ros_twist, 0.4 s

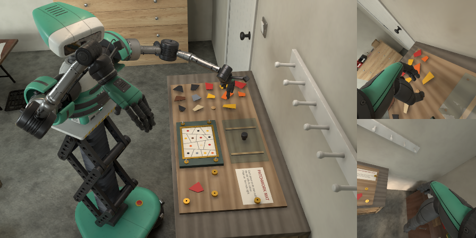R 508 -305 640, 0 0 -100, 100 0 0, 96, tips 15 -12 123, 21 106 124, 4 106 125, -13 107 122, -28 104 102. L 497 505 163, -1 0 -100, 19 -98 0, 38, tips 15 -20 124, 24 -74 125, 7 -73 125, -10 -40 66, -22 -39 60. Base. Camera 1012 -924 1319, -38 65 -66, 88 47 -4

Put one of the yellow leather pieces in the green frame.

right_twist: {linear: {x: 0.000, y: 0.000, z: 0.000}, angular: {x: 0.00, y: 0.00, z: 0.00}}
right_gripper: {position: 0.096}
right_thumb: {thumb_x: 0.000, thumb_y: 0.000, thumb_z: 0.000}
right_index: {index_x: 0.000, index_y: 0.000, index_z: 0.000}
right_middle: {middle_x: 0.000, middle_y: 0.000, middle_z: 0.000}
right_ring: {ring_x: 0.000, ring_y: 0.000, ring_z: 0.000}
right_little: {little_x: 0.000, little_y: 0.000, little_z: 0.000}
left_twist: {linear: {x: -0.027, y: 0.137, z: -0.177}, angular: {x: 0.01, y: -0.01, z: 0.69}}
left_gripper: {position: 0.038}
left_thumb: {thumb_x: 0.000, thumb_y: 0.000, thumb_z: 0.000}
left_index: {index_x: 0.000, index_y: 0.000, index_z: 0.000}
left_middle: {middle_x: 0.000, middle_y: 0.000, middle_z: 0.000}
left_ring: {ring_x: 0.000, ring_y: 0.000, ring_z: 0.000}
left_little: {little_x: 0.000, little_y: 0.000, little_z: 0.000}
cmd_vel: {linear: {x: 0.000, y: 0.000}, angular: {z: 0.000}}
